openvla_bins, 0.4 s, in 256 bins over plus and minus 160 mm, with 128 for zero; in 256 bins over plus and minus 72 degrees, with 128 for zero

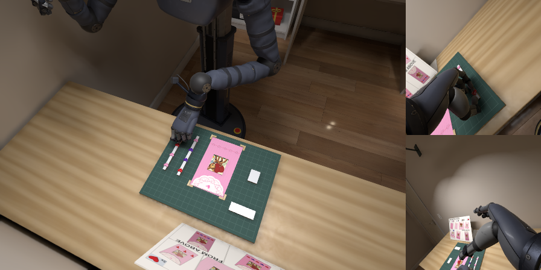R -340 -350 628, 82 57 1, -40 59 -70, 96, tips 15 -12 123, 21 106 124, 4 106 125, -13 107 122, -28 104 102. L -74 2 944, 4 54 84, 60 -69 41, 11, tips 17 -28 106, 18 -65 107, 6 -43 75, -10 -40 66, -21 -39 59. Camera 813, -4 -54 -84

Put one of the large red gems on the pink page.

128 128 128 128 128 128 255 128 128 128 128 128 128 128 128 128 128 128 128 128 128 128 128 131 132 128 128 128 8 128 124 129 128 133 128 128 128 128 128 128 128 128 128 128
